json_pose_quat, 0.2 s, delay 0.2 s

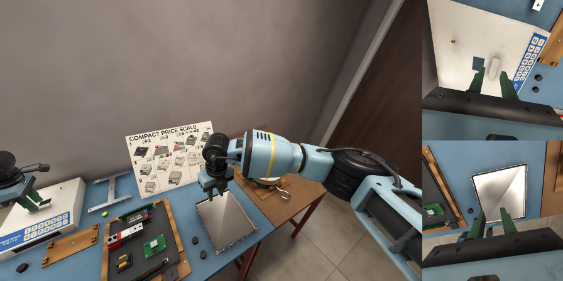R 440 -3 156, 0 0 -100, 51 -86 0, 33. L 420 687 99, -1 0 -100, -84 -54 1, 34. Base. Camera 118 3 601, 84 3 -55, 3 -100 0
{"right": {"position": [0.440, -0.003, 0.156], "rotation": [0.001, 0.965, 0.263, 0.001], "gripper": 0.033}, "left": {"position": [0.420, 0.687, 0.099], "rotation": [0.001, 0.877, -0.480, -0.005], "gripper": 0.034}, "base": [0.000, 0.000, 0.000]}

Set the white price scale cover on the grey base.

{"left": {"position": [0.419, 0.685, 0.075], "rotation": [0.001, 0.878, -0.479, -0.005]}}
